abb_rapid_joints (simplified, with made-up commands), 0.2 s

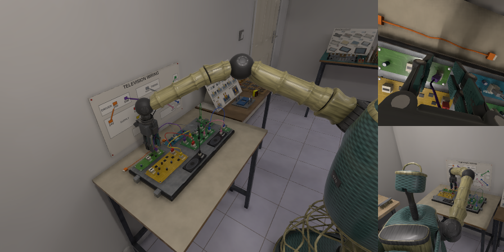R joints 114 17 41 59 133 71 50, 972 -187 77, -1 0 -100, -43 -90 0, 42. Torso joints 517. Base. Camera 584 549 718, 20 -81 -55, -98 -20 -7
MoveAbsJ [113.6,17.3,41.4,59.2,133.0,71.4,49.9], v10, fine, tool0;
g_MoveTo 41.8;
Set_torso [517.0];
Set_base [0.0,0.0,0.0];

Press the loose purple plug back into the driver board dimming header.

MoveAbsJ [113.6,17.4,41.4,59.5,133.0,71.3,50.1], v20, fine, tool0;
